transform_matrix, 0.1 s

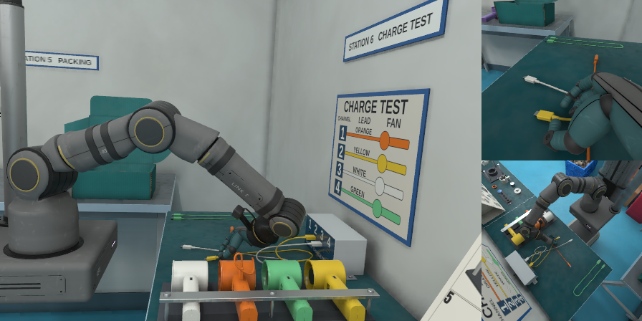R 431 24 14, -67 10 -73, 14 99 0, 12, tips 14 23 91, 14 57 92, 6 37 62. Base. Camera 345 -799 356, 15 98 -14, 99 -14 5
matrix: -0.727 0.143 -0.671 0.431 0.105 0.990 0.097 0.024 0.679 0.000 -0.735 0.014; gripper: 0.012; thumb: 0.014 0.023 0.091; index: 0.014 0.057 0.092; middle: 0.006 0.037 0.062
base: 0.000 0.000 0.000

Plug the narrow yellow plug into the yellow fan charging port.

matrix: -0.810 0.143 -0.569 0.422 0.119 0.990 0.080 0.026 0.574 -0.003 -0.819 0.009; thumb: 0.014 0.022 0.090; index: 0.014 0.057 0.091
